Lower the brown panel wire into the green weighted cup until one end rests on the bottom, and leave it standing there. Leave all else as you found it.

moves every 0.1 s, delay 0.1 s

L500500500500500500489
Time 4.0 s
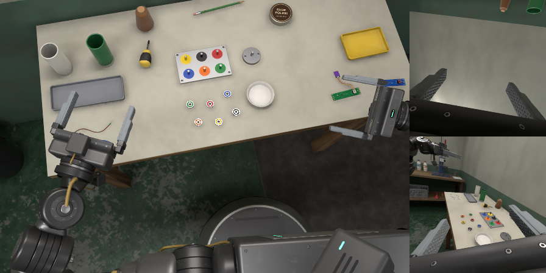C575 R579687322403507521516458589110e699713292 L452660311524507597403499524110e407699213

L497503501499500501500
L492509502498501501478
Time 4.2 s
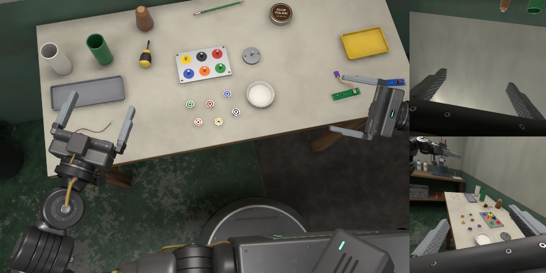C575 R579687322403507521516458589110e699713292 L452660311524507597403498524110e407699213

L484519503495502503500
L476531504492504505486
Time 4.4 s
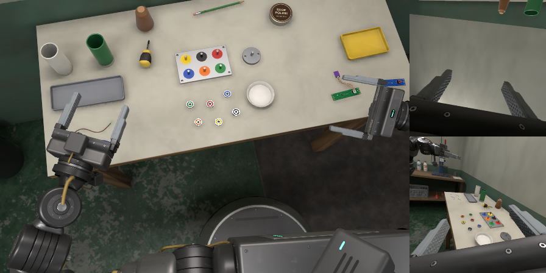C575 R579687322403507521517458589110e699713292 L450662312525509596403498525088e407700212

L470540505490506506500
L468544505489509505489
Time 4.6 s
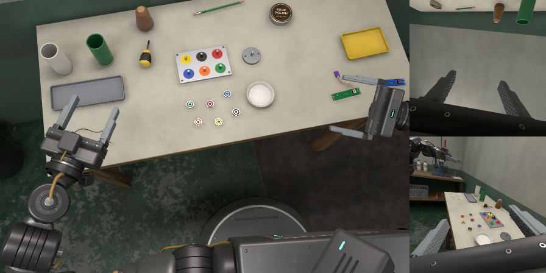C575 R579687322403507521517458589110e699713292 L444669313527516595404496528078e408703211

L468546504489510505500
L468546503490510505489e502501491
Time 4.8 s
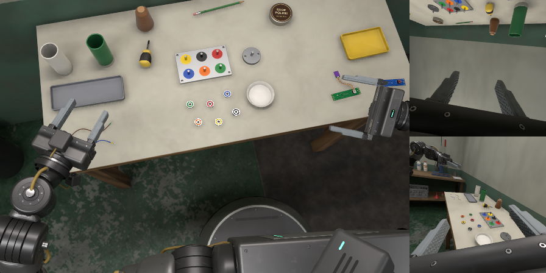C575 R579687322403507521517458589110e699713292 L438678314533524591407495535067e409706209

L468545502491509505500
L467545502491509506490
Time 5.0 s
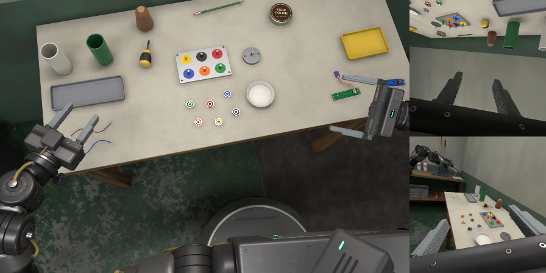C575 R579687322403507521517458589110e699713292 L431688314538531587409495542055e409707208

L467544502491508506500
L467545501491508506490
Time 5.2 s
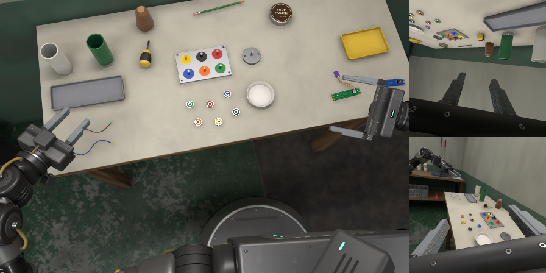C575 R579687322403507521517458589110e699713292 L424697314543538582413494548045e409705207

L467544499491508507500
L466545497490508507489
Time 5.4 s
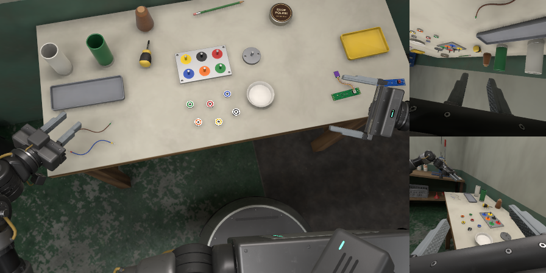C575 R579687322403507521517458589110e699713292 L418706314546545577416494554035e408702208

L465544494488508508500
L464543491487508508500
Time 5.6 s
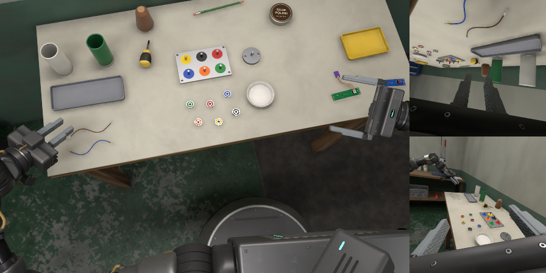C575 R579687322403507521517458589110e699713292 L411715313548552571419494559024e407697210

L467538487487508508500
L471531485487507507500
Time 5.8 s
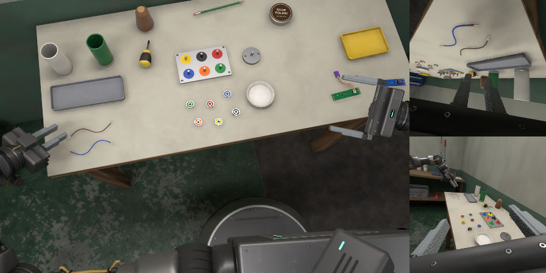C575 R579687322403507521517458589110e699713292 L403724311549561563423495564024e405691215

L477521486489506506500
L486511489492504504500
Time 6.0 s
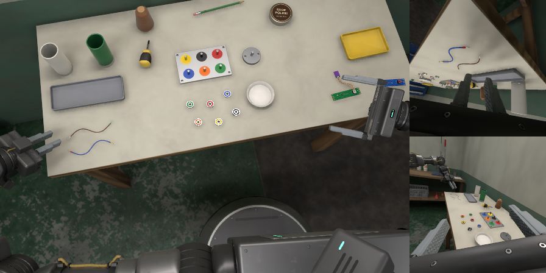C575 R579687322403507521517458589110e699713292 L398729308549568555427498568024e404685221

L493504493495503503500
hold
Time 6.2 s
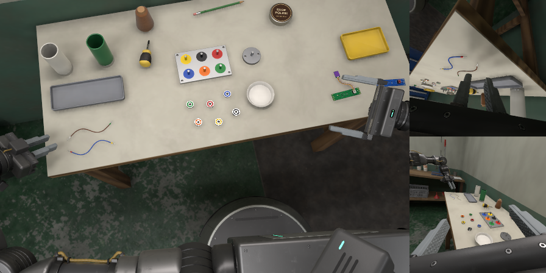C575 R579687323403507521517458589110e699713292 L395731306549571550429499570024e404681225

hold
hold
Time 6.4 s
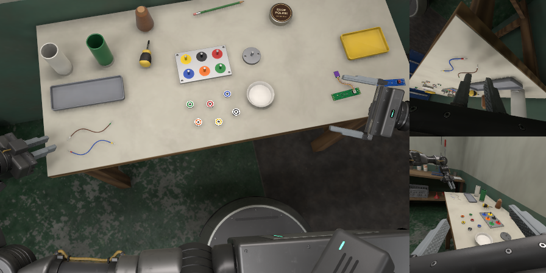C575 R579687322403507521517458589110e699713292 L395731305549572549429500571024e404680227

L504504505500499500500
L509509509500498500500
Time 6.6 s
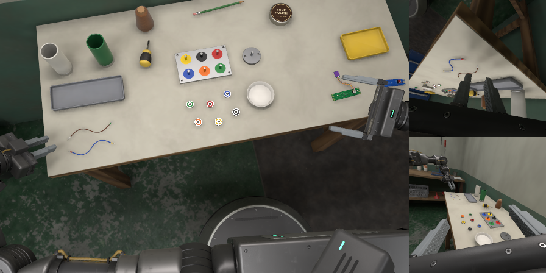C575 R579687322403507521517458589110e699713292 L395731306549572549429500571024e404680227

L516517515500497500500
L520521518500496500500
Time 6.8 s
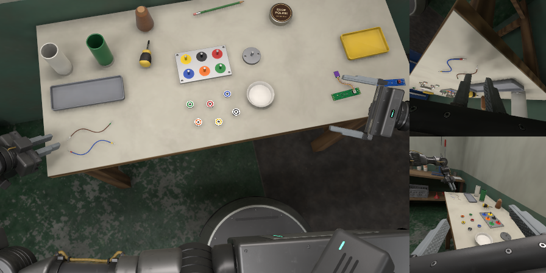C575 R579687322403507521517458589110e699713292 L397734308548572550428500570024e404681226

L518521516500496499500
L513517512
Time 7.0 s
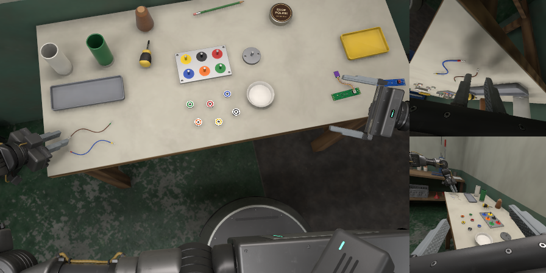C575 R579687322403507521517458589110e699713292 L402739312547573551427500568024e404683224

L507511507
L503505503
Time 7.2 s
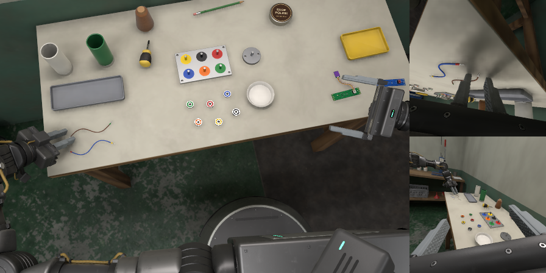C575 R579687322403507521516458589110e699713292 L404742314547572551426501567024e404683224

L501503501
hold
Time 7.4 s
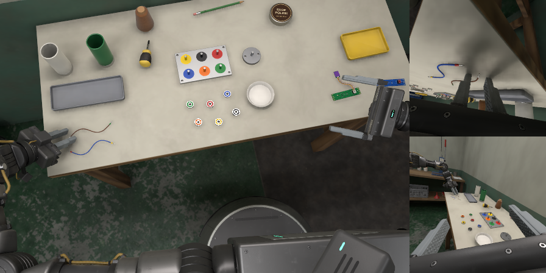C575 R579687322403507521516458589110e699713292 L404742314546572552425500567024e404684224

hold
L501503501499500500476
hold
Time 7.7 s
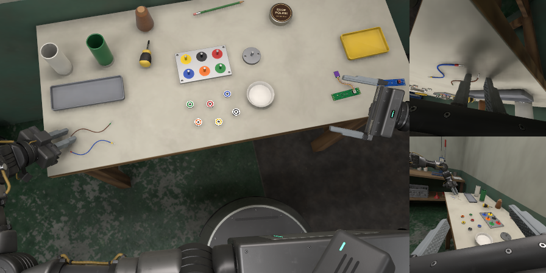C575 R579687322403507521516458589110e699713292 L404742314546572552425500567024e404684224

hold
hold
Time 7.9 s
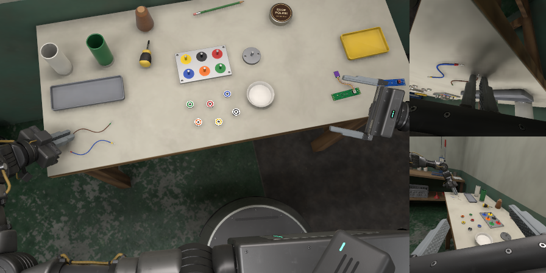C575 R579687322403507521517458589110e699713292 L404742314546572552425500567002e404684224

hold
hold
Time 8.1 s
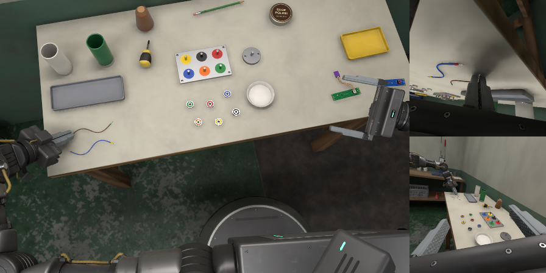C575 R580687322403507521517458589110e699713292 L404742315546572552426500567002e404684224

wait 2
L500496500
L500488500
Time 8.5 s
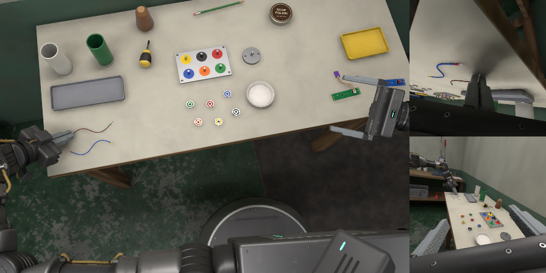C575 R580687322403507521517458589110e699713292 L404742315546572551426500567002e404684224

L500473502502500501500
L501462504503501503500
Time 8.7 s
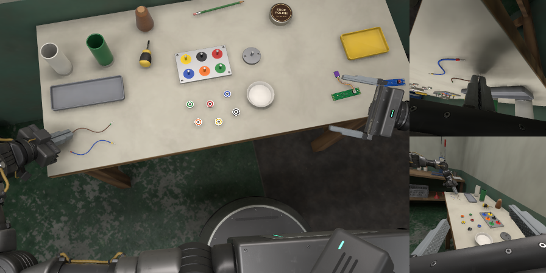C575 R579687323403507521516458589110e699713292 L404739315546572551425500567002e404683224

L503455508505502506500
L504455511507503508500
